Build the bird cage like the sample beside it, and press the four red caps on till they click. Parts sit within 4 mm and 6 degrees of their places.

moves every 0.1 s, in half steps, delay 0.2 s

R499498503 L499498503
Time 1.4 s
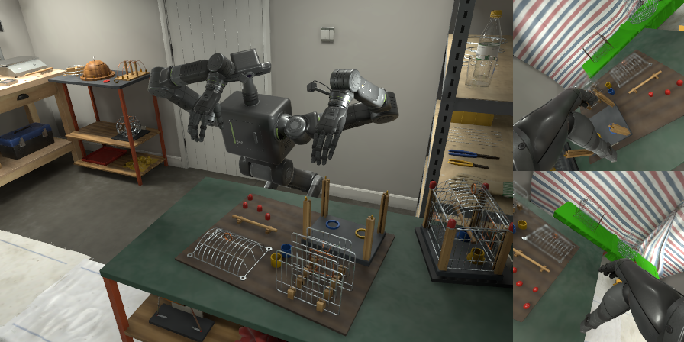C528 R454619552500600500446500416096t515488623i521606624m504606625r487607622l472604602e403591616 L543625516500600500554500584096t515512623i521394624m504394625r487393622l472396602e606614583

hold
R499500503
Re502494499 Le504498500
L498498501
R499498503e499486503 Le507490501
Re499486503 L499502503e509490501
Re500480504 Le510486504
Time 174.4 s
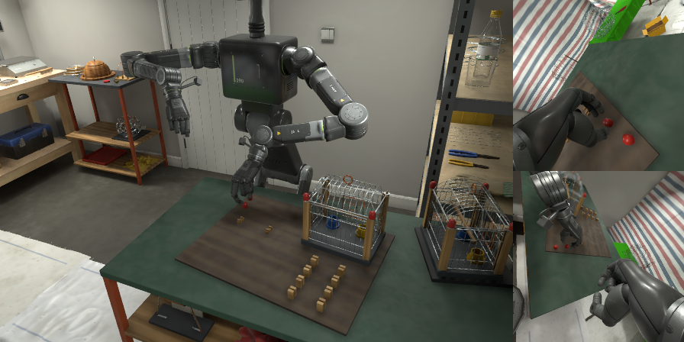C528 R427631576500600500535500406004t517533606i518561608m506543574r490540566l478539559e366582658 L480676537506599489574503567028t515475625i524432625m506432625r490459566l479461560e573615553

L501522502
L501514502
L501508502
L501504502
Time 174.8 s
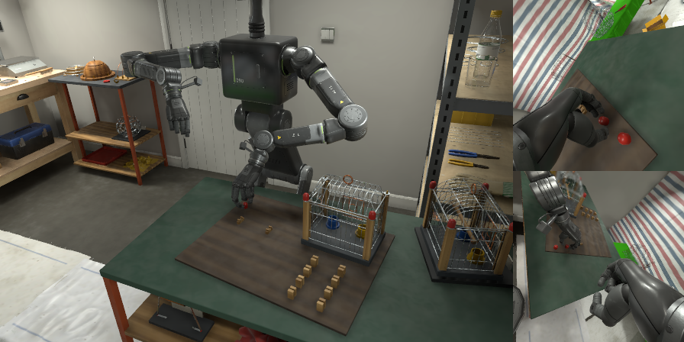C528 R427631576500600500535500406004t517533606i518561608m506543574r490540566l478539559e366582658 L480680537506599489574503567028t515475625i524432625m506432625r490459566l479461560e573616554

hold
hold
Lt500494500i500505500m500505500
hold
Lt500493500i500505500m500505500
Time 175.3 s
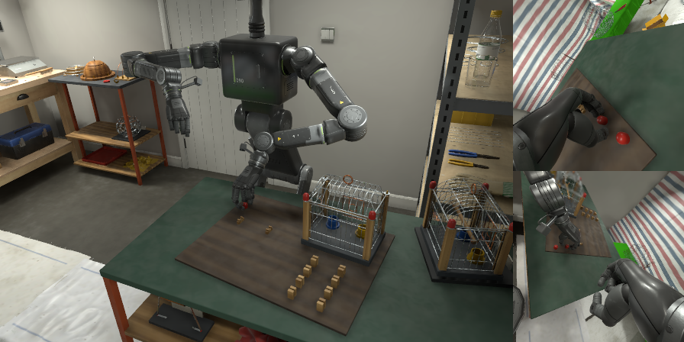C528 R427631576500600500535499406004t517533606i518561608m506543574r490540566l478539559e366582658 L480681537506599489574503567028t515475625i524432625m506432625r490459566l479461560e573617555

Lt500493499i500505500m500505500
Lt500493499i500505500m500505500
Lt500494500i500505500m500505500
Lt500495500i500506500m500505500
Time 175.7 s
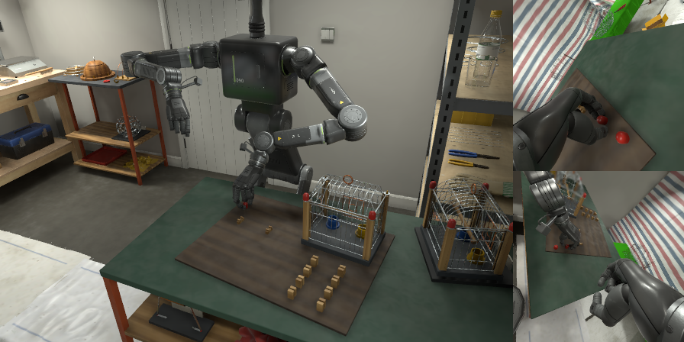C528 R427631576500600500535499406004t517533606i518561608m506543574r490540566l478539559e366582658 L480681537506599489574503567019t515471625i524437625m506437625r490459566l479461560e573617555

Lt500498499i500501499m500501499
Lt501492497i499503498m500502498r500500499l500500499
Lt502487495i498505497m500504497r500500497l500500497
Lt502484495i498507498m500506498l501500497
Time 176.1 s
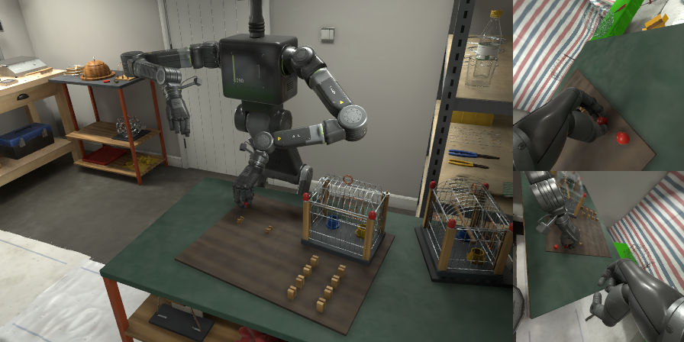C528 R427631576500600500535499406004t517533606i518561608m506543574r490540566l478539559e366582658 L480681537506599489574503567011t515468625i524442626m506442626r490459566l479461560e573617555

Lr500500497
L498490501t501491498i499505499m500504499r500500497l501499498
L500478500l501500498
L500454500r500500497l500500498
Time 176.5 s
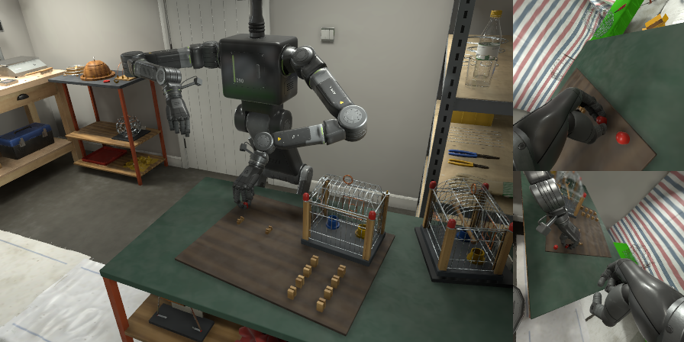C528 R427631576500600500535500406004t517533606i518561608m506543574r490540566l478539559e366582658 L480681537506599489574503567009t515466624i524442625m506442625r490459563l479461557e573617555

L504430500l500500498
L514408498500502500500r500499497l500500498e522450486
L527394493500506500500
L547392487500510500500t502490497i499506498r500499498l500499498
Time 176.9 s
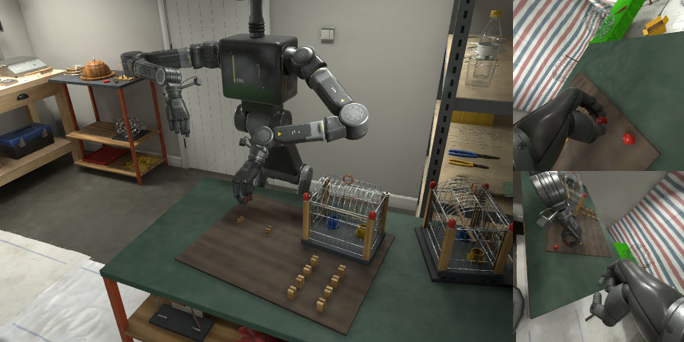C528 R427631576500600500535500406004t517533606i518561608m506543574r490540566l478539559e366582658 L480674537506599489574503567010t515466624i524441626m506442625r490459559l479460554e574614554

L566402481500516500500t502488496m499505497r499499498
L585420475500520500500t502487495i499507497m499506497
L600438469500522500500t502487495i498508497r499499499l500499499
L610454467500524500500t501488496r500499499
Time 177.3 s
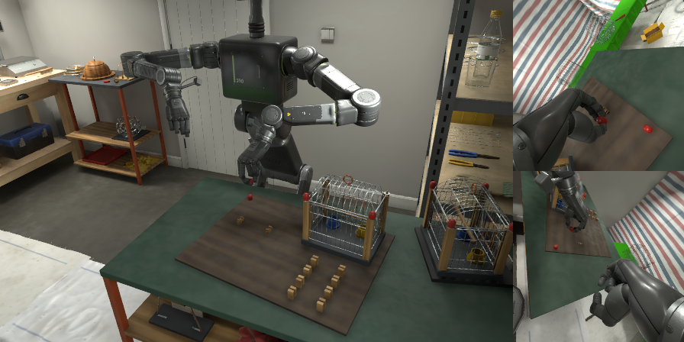C528 R427631576500600500535500406004t517533606i518561608m506543574r490540566l478539559e366582658 L488654534505599488578504562009t515466624i524441626m506442625r490458557l479460552e584601554

L615462463500526500500t501489497m500504498
L615470465500526500500t501488496m500505498
L616472462500526500500t502487496
L616472462502526499500
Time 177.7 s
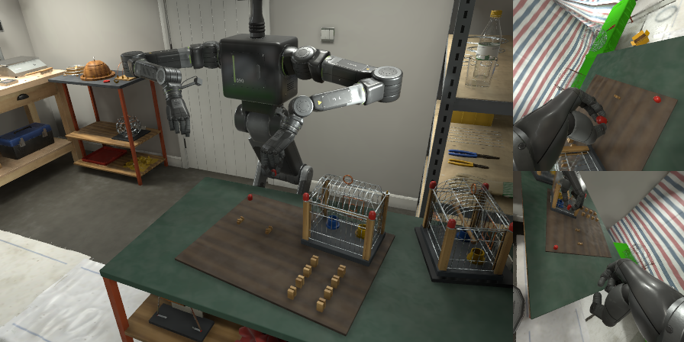C528 R427631576500600500535500406004t517533606i518561608m506543574r490540566l478539559e366582658 L505645528503599487586504551008t515465624i524441625m506442624r490457556l478459551e602586567

L616472462502528499500
L604476468500526500500
L588482472498522501500t502489497
L563492480500518500500t502490498i499507498m500504499
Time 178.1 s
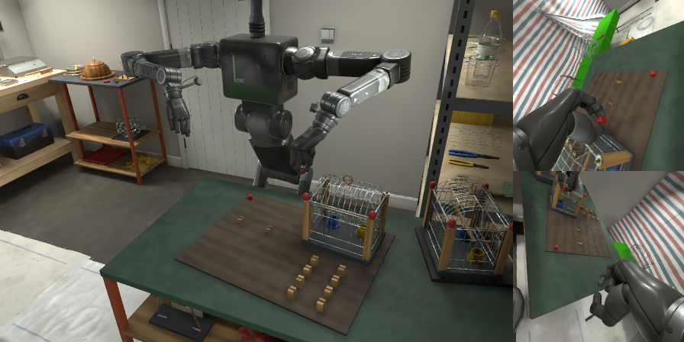C528 R427631576500600500535499406004t517533606i518561608m506543574r490540566l478539559e366582658 L528640520501599487593503536008t514466624i524441625m506442625r490457556l478459551e612576580

L540498488500512500500t502492498i499506498m500503499
L520502496
Lt501491497
hold
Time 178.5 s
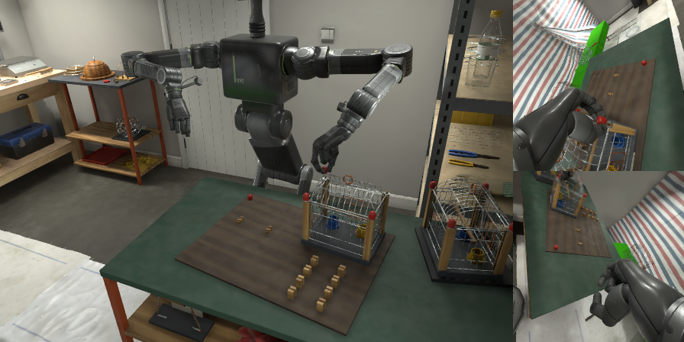C528 R427631576500600500535500406004t517533606i518561608m506543574r490540566l478539559e366582658 L545638514499599487597504522009t515466624i524441625m506442625r490457556l478459551e614573584

L498498501
hold
L498500501
L496506502502500499500
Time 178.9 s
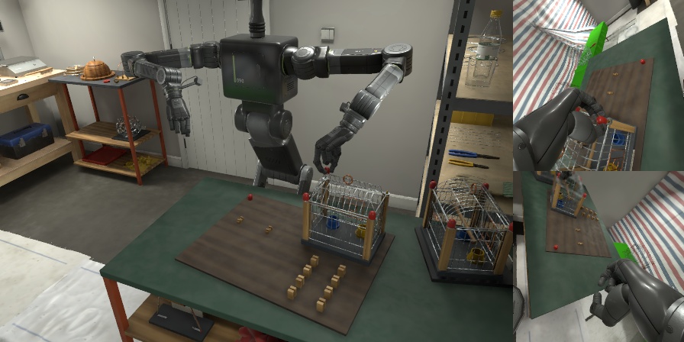C528 R427631576500600500535500406004t517533606i518561608m506543574r490540566l478539559e366582658 L546638514499599487598504522009t514466624i524441625m506442625r490457556l478459551e614573584

L494512502
L494512502
L496510502
L499508503
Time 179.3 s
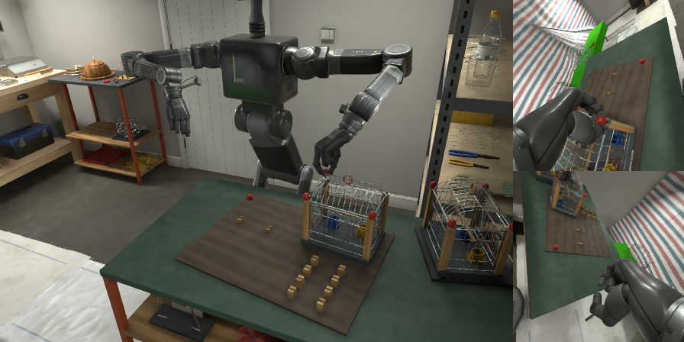C528 R427631576500600500535500406004t517533606i518561608m506543574r490540566l478539559e366582658 L545640514499599488598504522009t514466624i524441625m506442625r490457556l478459551e613574583

L499508503
hold
L498502501
hold
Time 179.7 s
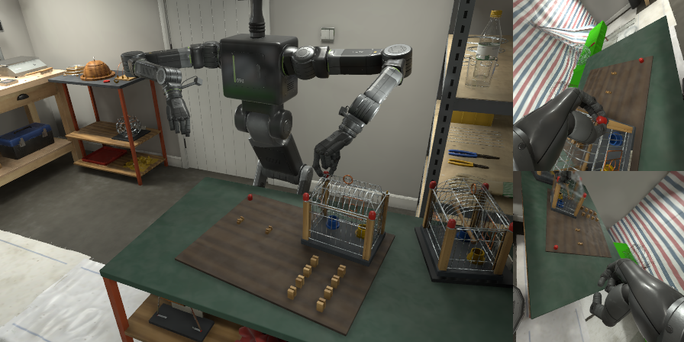C528 R427631576500600500535500406004t517533606i518561608m506543574r490540566l478539559e366582658 L545642514499599488598504522009t514466624i524442625m506442625r490457556l478459551e613574583

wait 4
L496498502
hold
hold
hold
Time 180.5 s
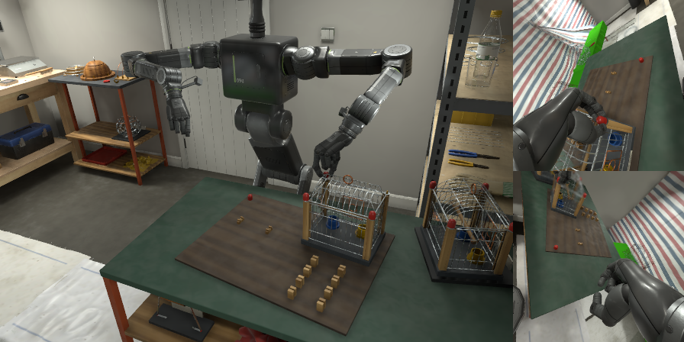C528 R427631576500600500535500406004t517533606i518561608m506543574r490540566l478539559e366582658 L545642514499599488598504522009t514466624i524442625m506442625r490457556l478459551e613574583

Lt501496499i499503499m500502499
Lt500499500i500501500m500501500
Lt500501500i500499500m500499500
Lt500501500i500498500m500498500
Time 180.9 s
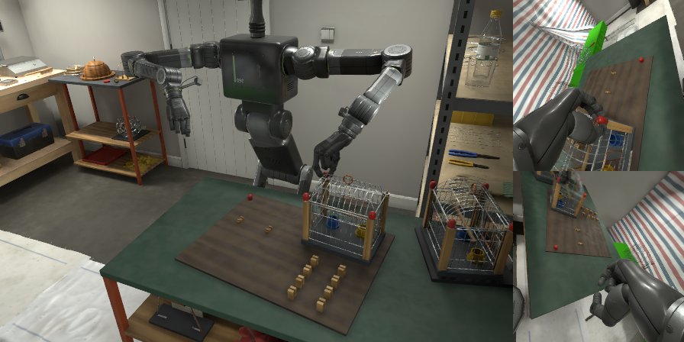C528 R427631576500600500535500406004t517533606i518561608m506543574r490540566l478539559e366582658 L545642514499599488598504522009t514466624i524442625m506442625r490457556l478459551e613574583

L498498501t500502500i500497500m500497500
Lt500502500i500497500m500497500
Lt500503500i500497500m500497500
Lt501502500i500497500m500496500r500500503l500500502
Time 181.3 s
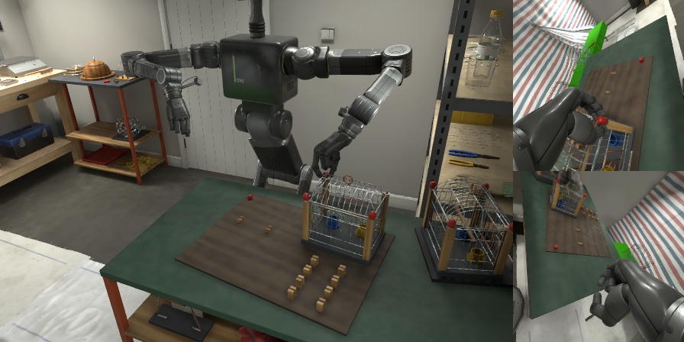C528 R427631576500600500535500406004t517533606i518561608m506543574r490540566l478539559e366582658 L545642514499599488598504522014t514469624i524439625m506440625r490457556l478459551e613574582

Lr500501504l500501503
Lm501498500r500502507l501502506
L498492501504502500500
L498480501509502501500r500500504l500500503
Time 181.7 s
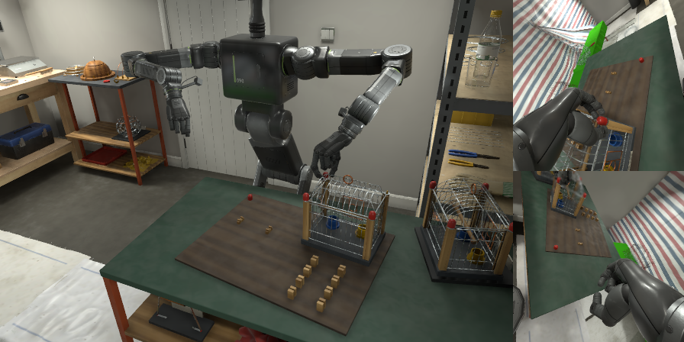C528 R427631576500600500535500406004t517533606i518561608m506543574r490540566l478539559e366582658 L545642514499599488598504522020t515471624i524435625m506436625r490458559l478459553e613574582

L497470499515500500500r500500502l500500502
L499468498517500499500r500500502l500500502
L500476500514500498500
L498486501508500499500r500500502
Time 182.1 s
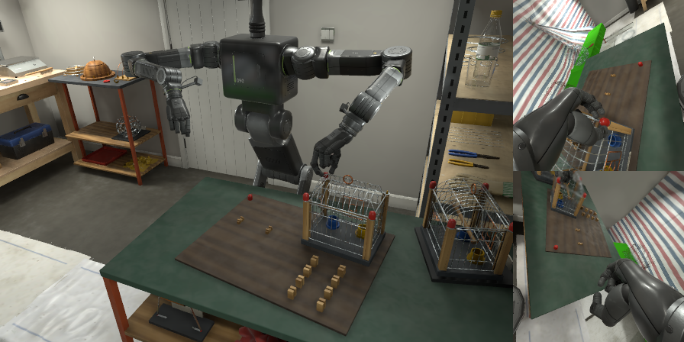C528 R427631576500600500535500406004t517533606i518561608m506543574r490540566l478539559e366582658 L545638514499600495598502521020t515471624i524435625m507435625r490459564l478460558e612575581

Lr500501501
hold
hold
L501498502t500495500i500505500m500505500
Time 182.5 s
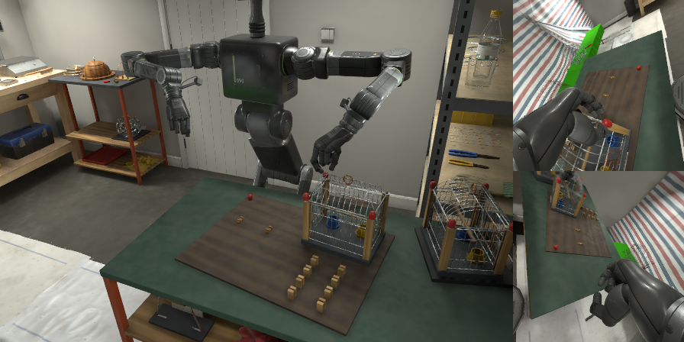C528 R427631576500600500535500406004t517533606i518561608m506543574r490540566l478539559e366582658 L545636514499600500598501521021t515471624i524435625m507435625r490460566l478460559e611576579

L502498504
L502502504t500495500i500506500m500505500
L502506504t500495500i500506500m500505500
L499508503t500496500i500506500m500505500
L498508501t500496500i500506500m500505500
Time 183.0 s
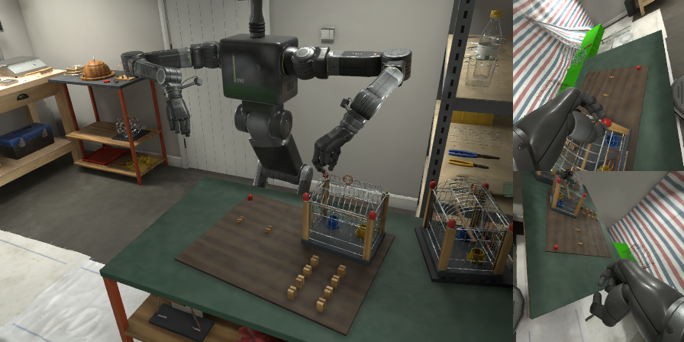C528 R427631576500600500535500406004t517533606i518561608m506543574r490540566l478539559e366582658 L545637514499600500598501521010t515466624i524441626m507441625r490460566l478460559e612576580

L498510501t500495500i500506500m500505500
L501512502m500505500
L502516504t500495500
L504520505t501489496i498506497m499505498r500500499
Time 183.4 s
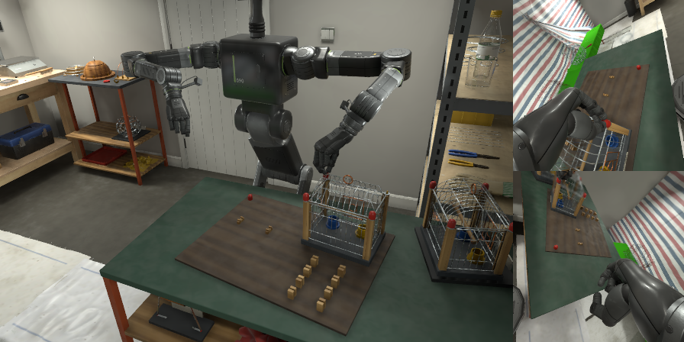C528 R427631576500600500535499406004t517533606i518561608m506543574r490540566l478539559e366582658 L545638514499600500598501521000t515461625i524448626m507447625r490460566l478460559e611576579

L500498500500500500500t502477490i497510495m499510495r500500497l501500498
Lt504469485i496513494m498514493
Lt504472486i495514494r500500497l501500497
Li495512495r500500497
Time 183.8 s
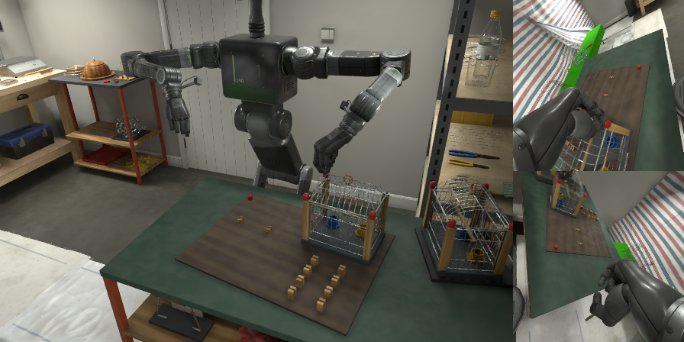C528 R427631576500600499535499406004t517533606i518561608m506543574r490540566l478539559e366582658 L545638514499600499598501521000t515458624i524452625m506448625r490460565l479460559e611576579

Lt501482492i495506497m497508496l500500498
Lt501483493r500500497l500500498
Lt503475488i495510495m497512494
L498498501t503479490i497508496m498508495
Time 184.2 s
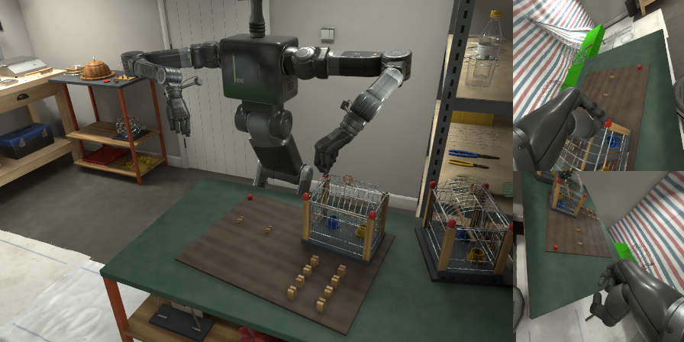C528 R427631576500600500535500406004t517533606i518561608m506543574r490540566l478539559e366582658 L545638514499600499598502521000t516456623i524451625m507450624r490460561l479460555e612576579

L500494500t502496497i500497499m501496499r500500502l500500502
L496488500t501516501i501485500m502485501r500500504l500500503
L493478503t501519502i500484500m501484501
L481478512500498500500t500519502i500487501m501486502l500500502
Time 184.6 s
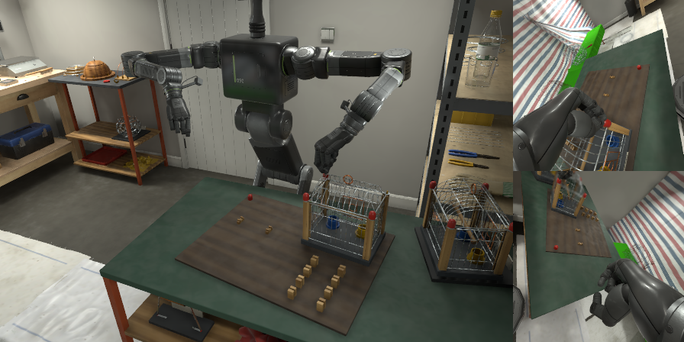C528 R427631576500600500535500406004t517533606i518561608m506543574r490540566l478539559e366582658 L545638514499600499598502521000t515454622i524448625m505448624r490460561l479460555e611576579

L464484522501496502500i500493501r500500502l500500502
L439504536503492503500i500497500
L420526547505490502500t500501500r500500502
L408542554505490502500l501500501
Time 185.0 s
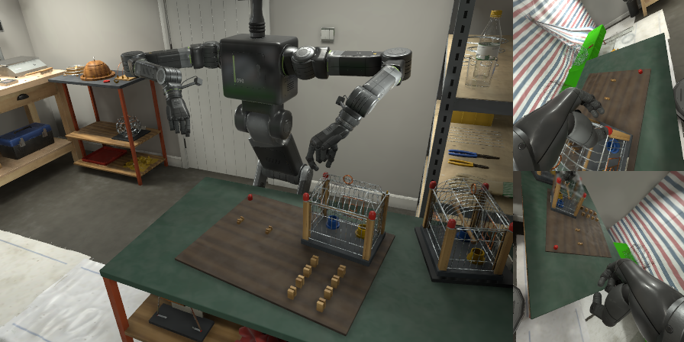C528 R427631576500600500535500406004t517533606i518561608m506543574r490540566l478539559e366582658 L540635516498600500597502523027t515474624i524433626m506432625r490460564l478460558e612575580

L404546555505490502500r500499501
L402544556503488503500
L400544557504488505500
L402544556504488505500
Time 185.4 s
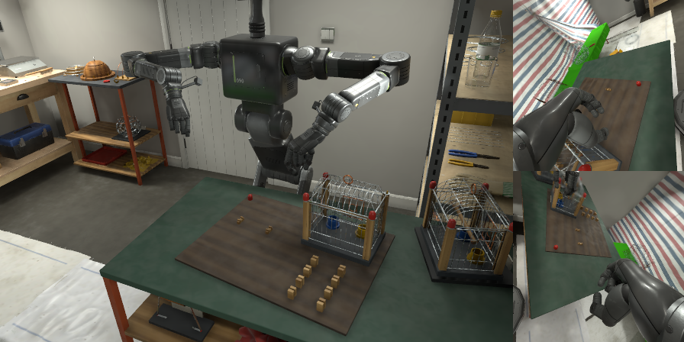C528 R427631576500600500535500406004t517533606i518561608m506543574r490540566l478539559e366582658 L523643526497600503595502530028t515475624i524432625m507432625r490460566l479460559e610578576

L402546556506488504500
L402546556505488502500
L402548556505488502500
L408554554503488503500e440566454
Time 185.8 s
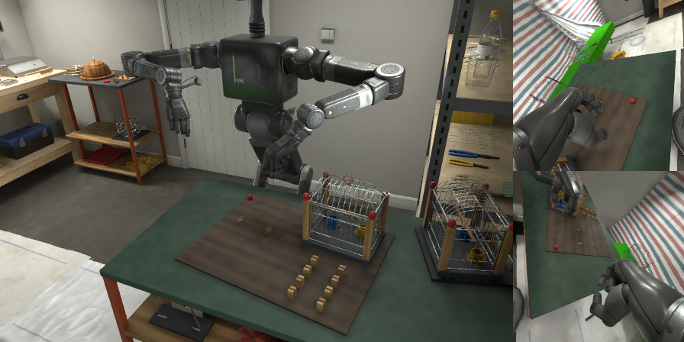C528 R427631576500600500535500406004t517533606i518561608m506543574r490540566l478539559e366582658 L505652537494600506593503537028t515475624i524432625m507432626r490460566l479460559e603586568

L418562547503490503500
L439568536503492503500
L459574526503494501500
L478564514
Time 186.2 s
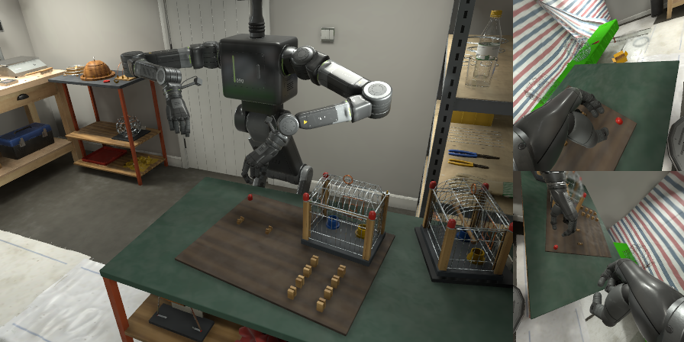C528 R427631576500600500535500406004t517533606i518561608m506543574r490540566l478539559e366582658 L488663547492599509590503544028t515475624i524432625m507432626r490460566l479460559e592599559

L490544506498498501500
L499524503
hold
hold
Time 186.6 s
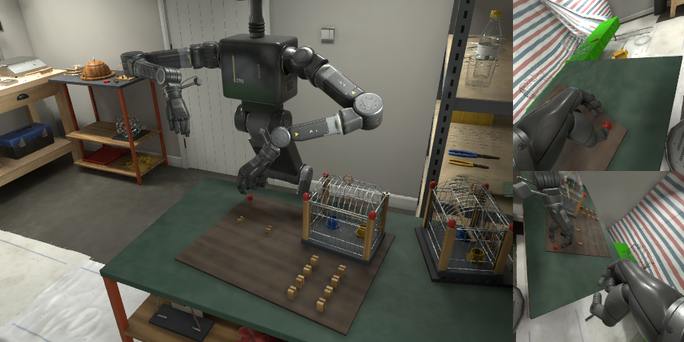C528 R427631576500600500535500406004t517533606i518561608m506543574r490540566l478539559e366582658 L483674550491599509589503546028t515475624i524432625m507432626r490460566l479460559e586608558

hold
L503502503
L505508502
L505516502
L503520503
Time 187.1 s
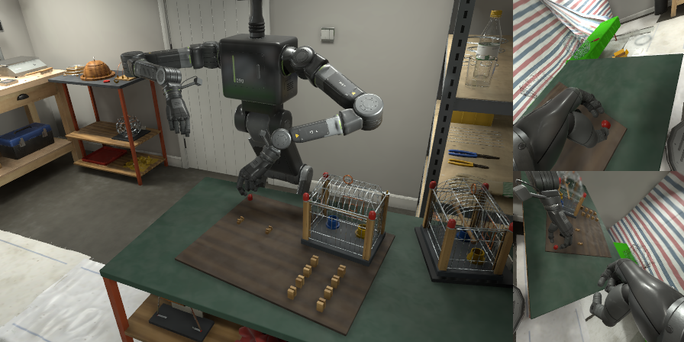C528 R427631576500600500535500406004t517533606i518561608m506543574r490540566l478539559e366582658 L484675550491599509589504546028t515475624i524432625m507432626r490460566l479460559e586609558

L501522502
L498520501
L498516501
L499510503
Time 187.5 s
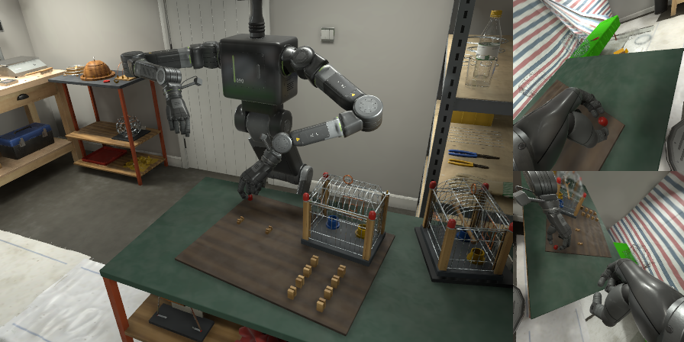C528 R427631576500600500535500406004t517533606i518561608m506543574r490540566l478539559e366582658 L484680550491599509589504546028t515475624i524432625m507432626r490460566l479460559e586610559

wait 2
Lt500498500i500502500m500503500
Lt500496500i500504500m500505500
Lt500495500i500504500m500506500
Lt500495500i500505500m500506500
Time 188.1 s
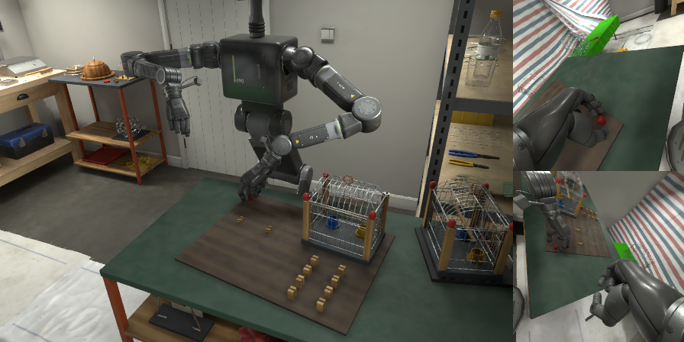C528 R427631576500600500535499406004t517533606i518561608m506543574r490540566l478539559e366582658 L484681550491599509589504546027t515475624i524432625m507432626r490460566l479460559e585612559

Lt500496500i500505500m500506499
Lt500496500i500505500m500507499
Lt500496500i500505500m500506499
Lt500498500i500505500m499506500
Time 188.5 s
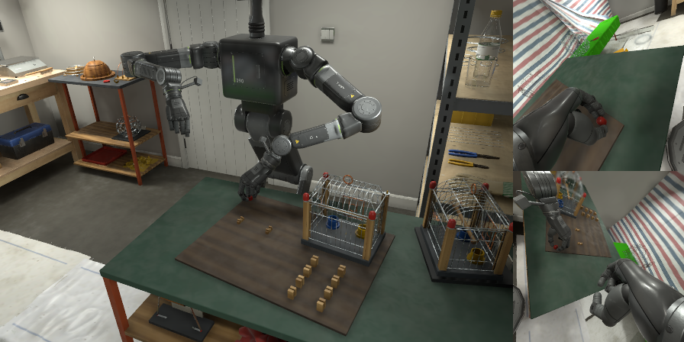C528 R427631576500600500535500406004t517533606i518561608m506543574r490540566l478539559e366582658 L484681550491599509589504546017t515469624i524438625m507437626r490460566l479460559e585612559

Li500501499m499502499
Lt500492498i499503499m499504498r500500499l500500499
Lt501486496i499504498m500506497r500500497l500500497
Lt501485495i499506498m500506497
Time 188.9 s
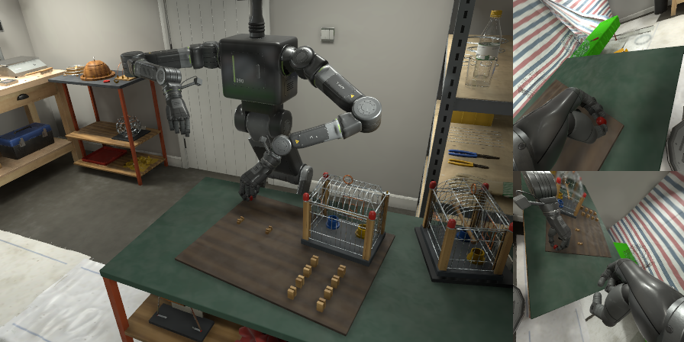C528 R427631576500600500535499406004t517533606i518561608m506543574r490540566l478539559e366582658 L484681550491599509589504546012t515468625i524442626m506440626r490460566l479460559e585612559

L501498502t501486495i499507498m500508497r500500497
L501488502r500500497l500500498
L501472502l501500498
L500444500t500492498i499505499m500506498r499500497l501499498
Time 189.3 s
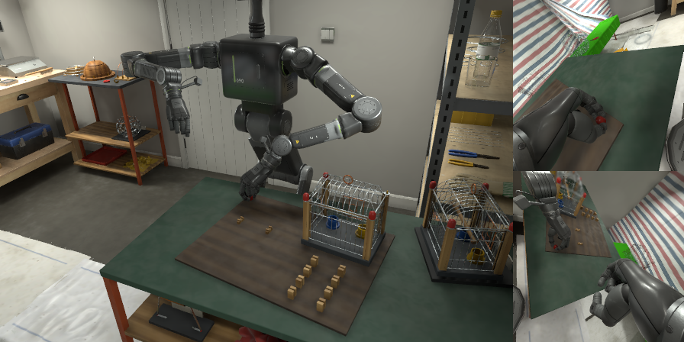C528 R427631576500600500535500406004t517533606i518561608m506543574r490540566l478539559e366582658 L484681550491599509589504546009t516465624i524442625m506440625r491460563l479460557e585612559

L500420500r499500497l500499498
L504398498500498500500i499505498l500500498
L511388495500496500500t500490497i499504498r500499497l500500498
L525386487500492500500
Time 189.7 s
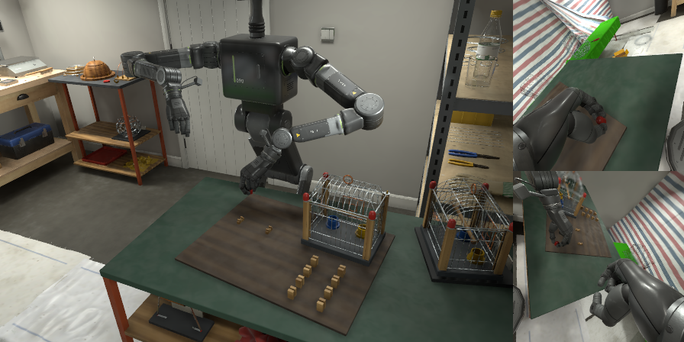C528 R427631576500600500535500406004t517533606i518561608m506543574r490540566l478539559e366582658 L484673550491599509589504546009t515466624i524442626m507441625r490460559l479459554e587608559

L539394479500486500500
L559408469502478499500t500488496i499505498r500499499l500499499
L573424461502474499500t501486495m499507497r500498499
L587442453500468500500i498506498
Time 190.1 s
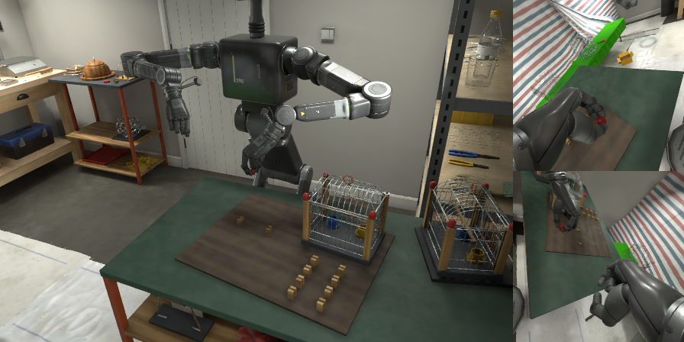C528 R427631576500600500535500406004t517533606i518561608m506543574r490540566l478539559e366582658 L489652547491599508586504551009t515466624i524443625m507441625r490459557l479459552e593597559

L595456447500466500500t500491497i498504499m500505498
L600468443500464500500
L602472442500462500500
L602476442500462500500
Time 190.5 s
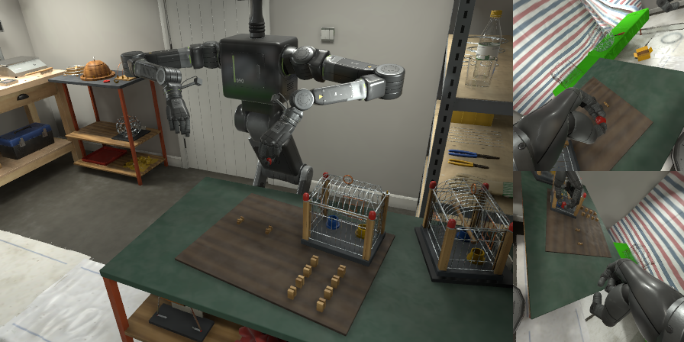C528 R427631576500600500535500406004t517533606i518561608m506543574r490540566l478539559e366582658 L502640539489599507576504565008t516465624i524442625m506441625r490457556l478458551e604585569

L602476442500462500500e531456559
L601476441499462498500e523466551
L600474443499462498500e519474546
L600476443500462500500
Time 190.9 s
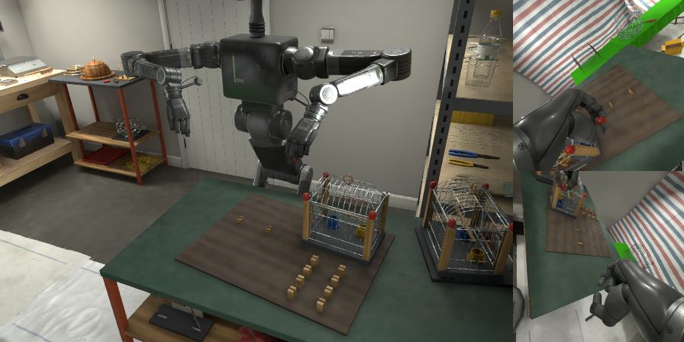C528 R427631576500600500535500406004t517533606i518561608m506543574r490540566l478539559e366582658 L524635526487599504555504583009t516466624i523442625m507441625r490457556l478458551e612573581

L600476443500464500500
L600476443500464500500
L600476443499462498500
L600476443499462498500
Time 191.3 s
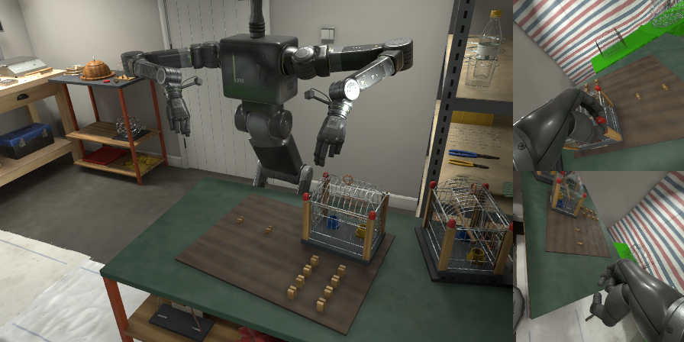C528 R427631576500600500535500406004t517533606i518561608m506543574r490540566l478539559e366582658 L541631516487599501535504594009t516466624i523442625m507441625r490457556l478458551e615568589

L600476443499462498500
L600480443500462500500
L597486442500462500500
L589506448500466500500
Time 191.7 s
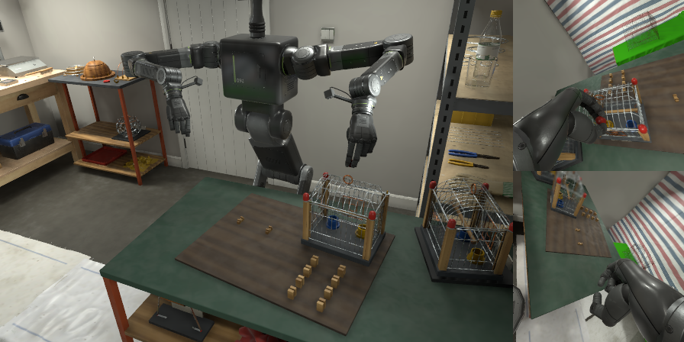C528 R427631576500600500535499406004t517533606i518561608m506543574r490540566l478539559e366582658 L563626503487599498508503600009t516466624i523442625m507441625r490457556l478458551e616566592

L577528455499470498500
L556550468499478498500
L533560480499486498500t499489497i499506498m499506497
L516552491t499488496m499507497
